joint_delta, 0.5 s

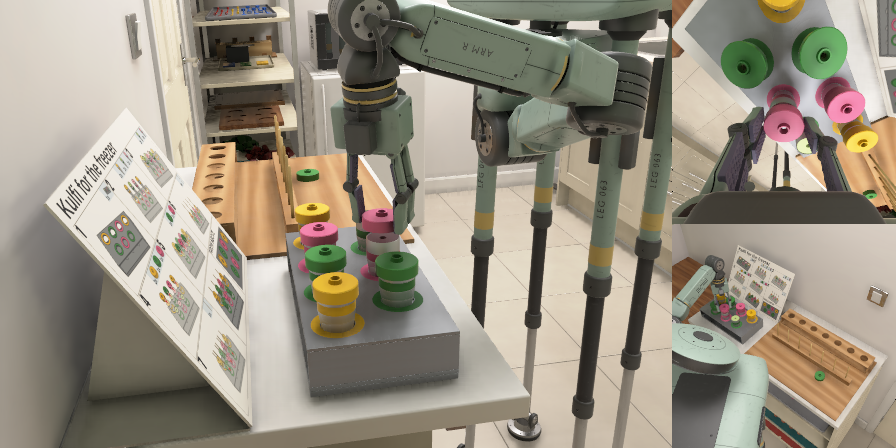R joints -60 111 74 82 63 114 127, 703 125 1010, -15 -6 -99, 38 -93 0, 50. Torso joints 577. Base. Camera 1230 656 1296, -60 -71 -37, -75 66 -4

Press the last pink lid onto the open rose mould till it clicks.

R490483515530510476494491 B500500500
